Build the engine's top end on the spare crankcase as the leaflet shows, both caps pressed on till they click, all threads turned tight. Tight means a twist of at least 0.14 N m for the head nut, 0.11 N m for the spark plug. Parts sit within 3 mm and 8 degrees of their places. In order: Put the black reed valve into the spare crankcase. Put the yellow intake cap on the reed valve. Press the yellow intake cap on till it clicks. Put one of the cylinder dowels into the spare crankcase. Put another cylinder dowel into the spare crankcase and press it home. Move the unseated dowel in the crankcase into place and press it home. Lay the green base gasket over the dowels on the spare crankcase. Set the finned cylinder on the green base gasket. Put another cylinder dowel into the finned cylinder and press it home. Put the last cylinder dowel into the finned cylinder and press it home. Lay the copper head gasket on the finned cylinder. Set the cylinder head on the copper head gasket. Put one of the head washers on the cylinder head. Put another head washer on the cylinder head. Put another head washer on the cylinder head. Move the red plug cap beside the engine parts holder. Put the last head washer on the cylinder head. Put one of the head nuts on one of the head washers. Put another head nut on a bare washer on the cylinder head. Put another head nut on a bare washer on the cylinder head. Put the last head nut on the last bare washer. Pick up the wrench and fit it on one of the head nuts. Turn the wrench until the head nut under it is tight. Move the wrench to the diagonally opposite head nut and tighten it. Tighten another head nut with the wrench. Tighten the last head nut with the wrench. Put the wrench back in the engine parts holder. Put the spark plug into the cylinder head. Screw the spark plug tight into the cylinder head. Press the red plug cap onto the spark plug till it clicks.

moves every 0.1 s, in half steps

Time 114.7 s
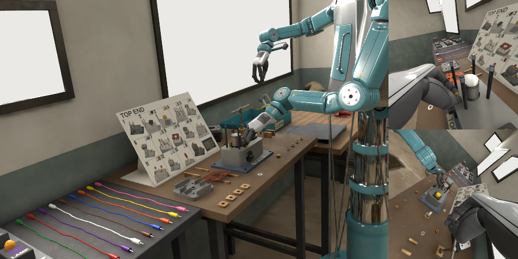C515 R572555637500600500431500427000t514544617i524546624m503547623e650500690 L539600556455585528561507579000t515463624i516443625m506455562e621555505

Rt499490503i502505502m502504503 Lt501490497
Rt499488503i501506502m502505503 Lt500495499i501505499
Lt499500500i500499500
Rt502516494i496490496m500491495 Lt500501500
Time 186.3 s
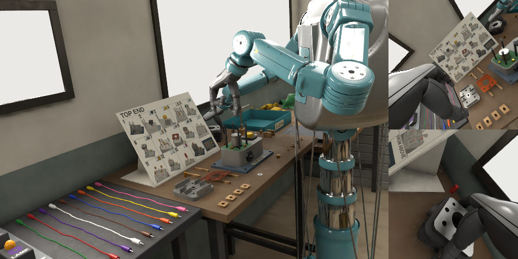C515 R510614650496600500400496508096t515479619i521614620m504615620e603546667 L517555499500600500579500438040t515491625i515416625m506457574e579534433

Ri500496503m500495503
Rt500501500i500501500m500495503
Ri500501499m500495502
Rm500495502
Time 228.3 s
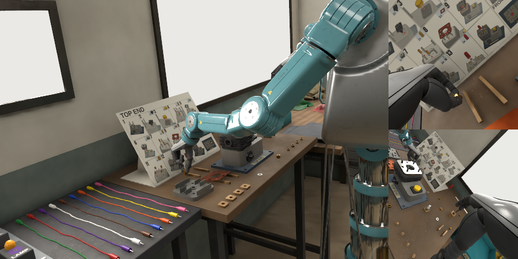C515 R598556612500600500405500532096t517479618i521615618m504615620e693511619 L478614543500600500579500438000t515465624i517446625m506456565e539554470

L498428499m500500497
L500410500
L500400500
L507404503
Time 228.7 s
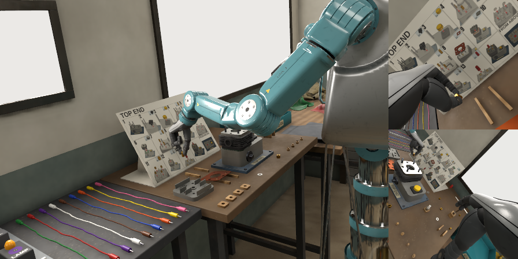C515 R598556612500600500405500532096t517479618i521615618m504615620e693511619 L478595543500600500579500439000t515465624i517446625m506456563e536552467

L515418505
L525438507500508500500
L532458507500522500500
L537476510500534500500
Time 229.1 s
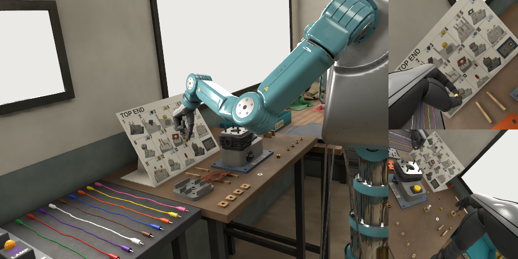C515 R598556612500600500405500532096t517479618i521615618m504615620e693511619 L484583545500600500572500431000t515465624i517446625m506456563e534550465

L543486510500536500500
L549490513498536499500e494496484
L553492515498536499500e495496487
L554492515501536498500t503489497m500499500
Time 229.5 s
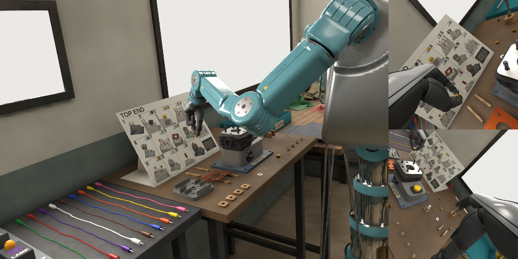C515 R598556612500600500405500532096t517479618i521615618m504615620e693511619 L493581547499600499554500416000t515465624i517446625m506456563e533550462

L555496514501536498500
L555496514500536500500
L554494515500534500500
L554494515501534498500
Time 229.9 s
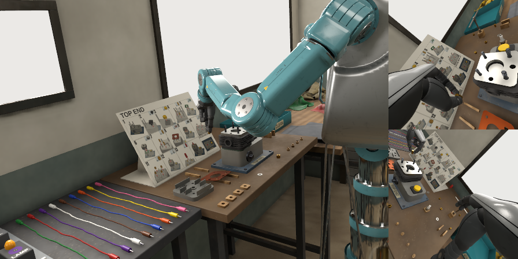C515 R598556612500600500405500532096t517479618i521615618m504615620e693511619 L506580550500600500528500404000t516465624i517445625m506455563e533550461

L554492515501536498500
L555494514498536499500
L555494514498536499500
L553496515501534498500
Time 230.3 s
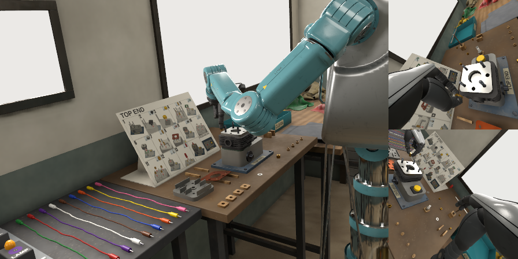C515 R598556612500600500405500532096t517479618i521615618m504615620e693511619 L516579553500600499505499400000t516465624i517445625m506455563e533550463

L549498513501534498500
L539506511500528500500
L524518506500516500500
L512520503
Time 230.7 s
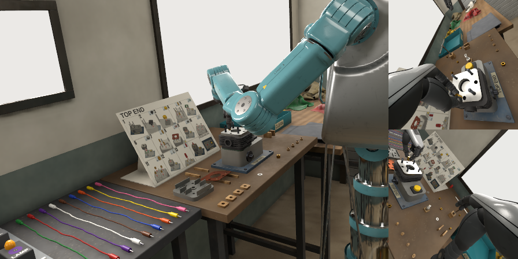C515 R598556612500600500405500532096t517479618i521615618m504615620e693511619 L525581555500600500486500401000t516465624i517445625m506455563e533550464

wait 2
L500500500
hold
L500502500
L500506500
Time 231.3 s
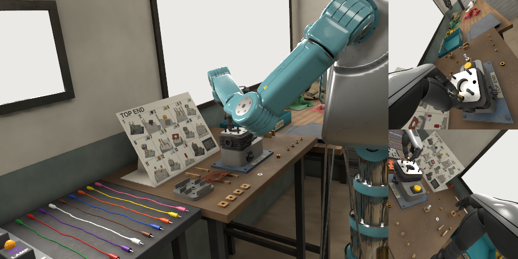C515 R598556612500600500405500532096t517479618i521615618m504615620e693511619 L525582555500600500486500401000t516465624i517445625m506455563e534551464

L502508501501500503500
L502506501
hold
hold
L498502499
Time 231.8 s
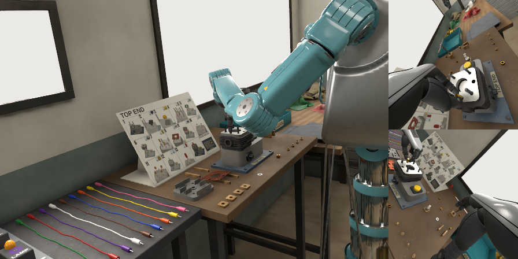C515 R598556612500600500405500532096t517479618i521615618m504615620e693511619 L525583555499600500486500401000t516465624i517445625m506455563e534551464

L499504497
L501508498
L500508500
hold
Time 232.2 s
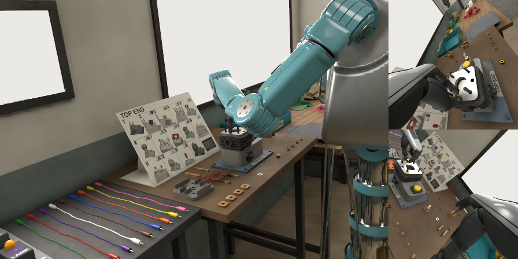C515 R598556612500600500405500532096t517479618i521615618m504615620e693511619 L525584555499600500486500401000t516465624i517445625m506455563e535552464

hold
hold
Lt501495499i500505499
Lt499500500i500501500
Lt500501500i500499500
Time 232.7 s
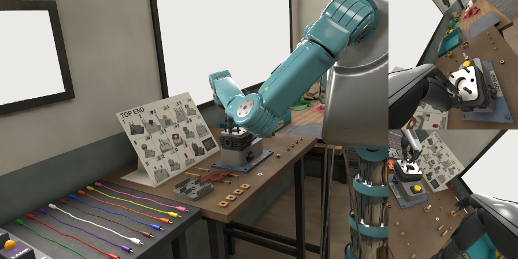C515 R598556612500600500405500532096t517479618i521615618m504615620e693511619 L525584555499600500486500401001t515466624i516444626m506455563e535552464

Lt500502500
Lt500502500i500498500
Lt501503500i500497500
Lt501503500i500496500
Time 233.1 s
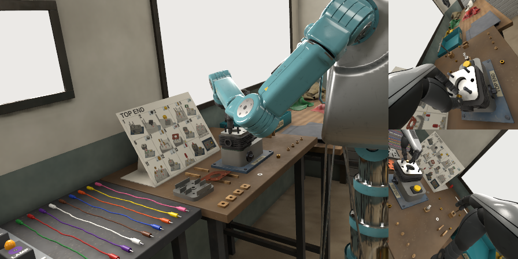C515 R598556612500600500405500532096t517479618i521615618m504615620e693511619 L525584555499600500486500401005t515468624i516442626m506455563e535552464

Lt500501500i499495500m500502503
Lm500501503
Li499497500m500501507
hold
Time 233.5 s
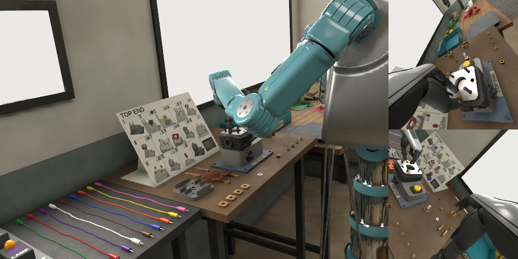C515 R598556612500600500405500532096t517479618i521615618m504615620e693511619 L525584555499600500486500401008t516470624i516438626m506456567e535552464

Lm500500503
Lm500500502
Lm500500502
hold
L500498500m500500502
L500482500m500500502
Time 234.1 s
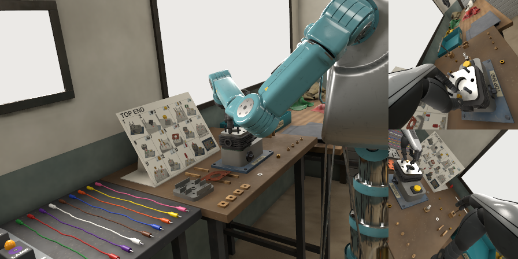C515 R598556612500600500405500532096t517479618i521615618m504615620e693511619 L525584555499600500486500401008t515470624i515437626m507457572e535552464

L501468503t500503500i500498500m500500502
L501468512t500504500i500496500
L504478521499500497500
L503492523
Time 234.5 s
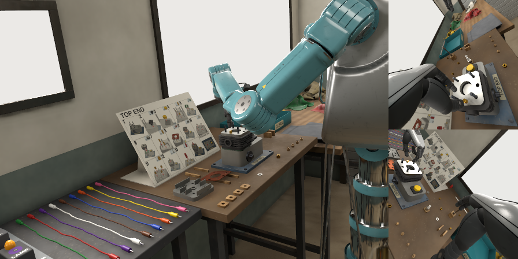C515 R598556612500600500405500532096t517479618i521615618m504615620e693511619 L525578557499600500486500401013t515473624i516434626m507457574e533550467

L504504521
L501506512
hold
hold
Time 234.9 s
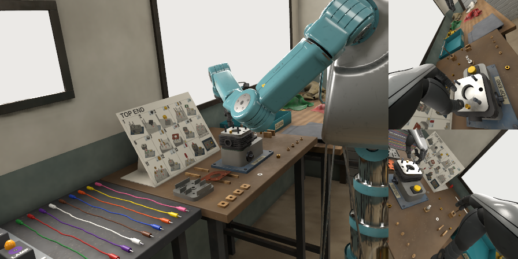C515 R598556612500600500405500532096t517479618i521615618m504615620e693511619 L526579560500600500486500401014t515473624i516433626m507457574e534549469

L501510498
L503520499
L503520499
L500516500
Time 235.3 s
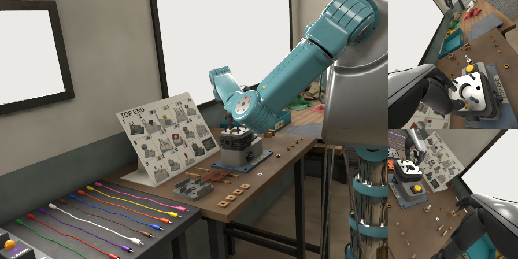C515 R598556612500600500405500532096t517479618i521615618m504615620e693511619 L526582560500600500486500401014t515474624i516433626m507457574e534550469

L500514500
L500512500
L501514498
hold
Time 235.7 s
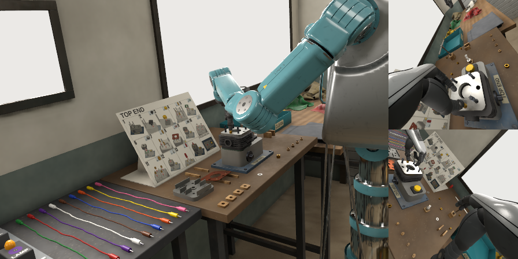C515 R598556612500600500405500532096t517479618i521615618m504615620e693511619 L526583560500600500486500401013t515473624i516433626m507457574e535550469

hold
hold
Lt499501501
hold
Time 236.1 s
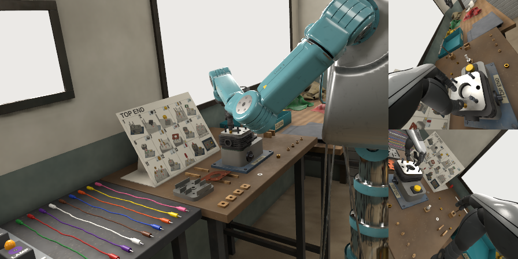C515 R598556612500600500405500532096t517479618i521615618m504615620e693511619 L526583560500600500486500401013t515473624i516433626m507457574e535550469

L499516497
L499522497
L499524497
hold
L499526497
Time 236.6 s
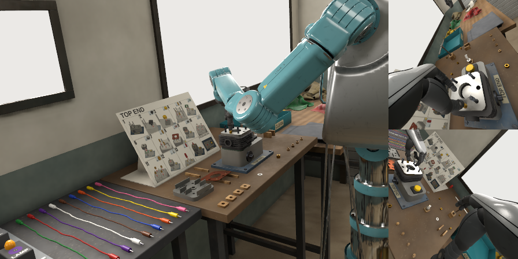C515 R598556612500600500405500532096t517479618i521615618m504615620e693511619 L526582560500600500486500401013t515473625i516433626m507457574e535550469

hold
Lt499501500
hold
L498530495
L498532495
hold
Lt498502501
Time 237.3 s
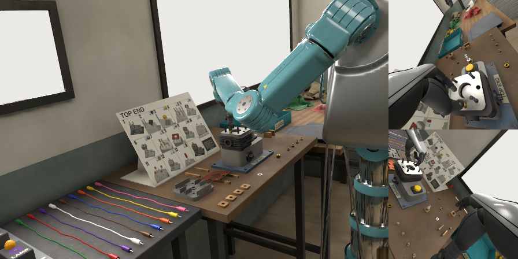C515 R598556611500600500405500532096t517479618i521615618m504615620e693511619 L526583560500600500486500401013t516473624i516433626m507457574e535550469

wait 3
L500534496
L498536495
hold
hold
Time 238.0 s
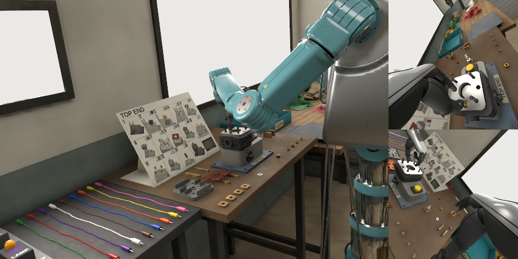C515 R598556611500600500405500532096t517479618i521615618m504615620e693511619 L526583560500600500486500401013t516473624i516433626m507457574e535550469

Lt497503502
hold
hold
L500526496
L501512498
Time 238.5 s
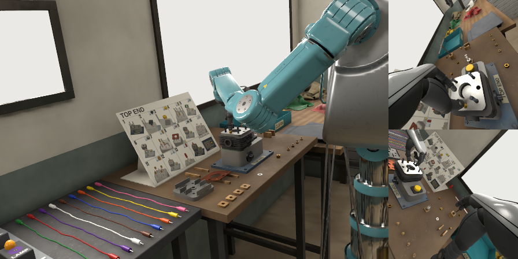C515 R598556612500600500405500532096t517479618i521615618m504615620e693511619 L526582560500600499486499401013t515473625i516433626m507457574e535550469

L498496499
L498480499t498504500
L500468500
L503470499t501499499
